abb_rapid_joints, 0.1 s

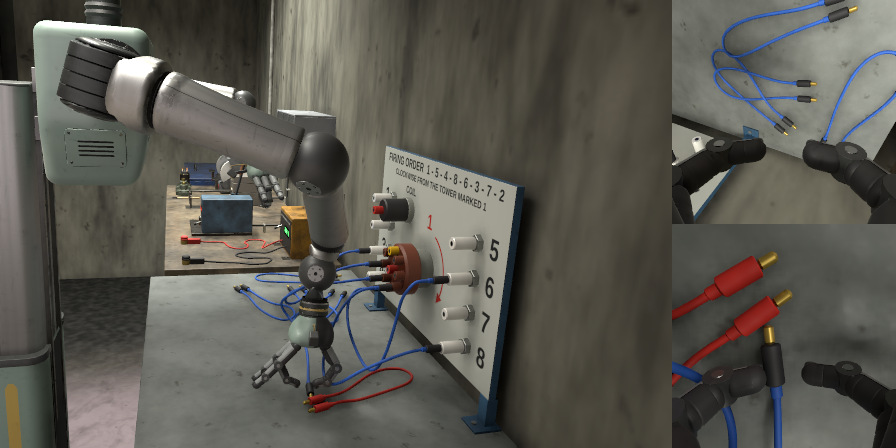R joints 74 19 -121 86 -67 -11 -13, 430 -179 12, -11 -22 -97, -99 14 8, 24, tips 0 -22 129, 23 100 131, 0 20 130, -23 100 131. L joints 77 90 -86 110 -63 12 23, 443 426 254, 20 -34 -92, 1 94 -35, 24, tips 0 22 129, 23 -102 129, 0 -20 130, -23 -101 131. Torso joints 927. Base. Camera 175 -1183 602, 28 93 -23, 96 -27 6
T_ROB_R: MoveAbsJ [74.3,19.3,-121.0,85.8,-67.2,-11.5,-13.1], vmax, fine, tool0;
T_ROB_R: g_MoveTo 23.6;
T_ROB_R: Set_thumb [0.0,-21.6,128.6];
T_ROB_R: Set_index [23.0,100.4,131.2];
T_ROB_R: Set_middle [0.0,19.7,130.4];
T_ROB_R: Set_ring [-23.0,100.4,131.2];
T_ROB_L: MoveAbsJ [77.4,90.2,-86.5,110.3,-63.2,11.6,22.8], vmax, fine, tool0;
T_ROB_L: g_MoveTo 24.5;
T_ROB_L: Set_thumb [0.0,22.2,129.1];
T_ROB_L: Set_index [23.0,-102.4,129.3];
T_ROB_L: Set_middle [0.0,-19.9,130.2];
T_ROB_L: Set_ring [-23.0,-100.6,131.0];
Set_torso [926.9];
Set_base [0.0,0.0,0.0];

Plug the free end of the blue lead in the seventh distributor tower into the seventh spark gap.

T_ROB_R: MoveAbsJ [73.6,19.5,-121.1,87.2,-67.1,-12.6,-11.8], vmax, fine, tool0;
T_ROB_R: g_MoveTo 23.7;
T_ROB_R: Set_thumb [0.0,-21.8,128.5];
T_ROB_R: Set_index [23.0,102.9,128.8];
T_ROB_R: Set_middle [0.0,19.6,130.5];
T_ROB_R: Set_ring [-23.0,103.4,128.4];
T_ROB_L: MoveAbsJ [77.4,90.2,-86.5,110.2,-63.2,11.6,22.8], vmax, fine, tool0;
T_ROB_L: g_MoveTo 24.3;
T_ROB_L: Set_thumb [0.0,22.4,129.0];
T_ROB_L: Set_index [23.0,-102.3,129.5];
T_ROB_L: Set_middle [0.0,-19.8,130.3];
T_ROB_L: Set_ring [-23.0,-103.2,128.4];
Set_base [-0.1,0.0,0.0];
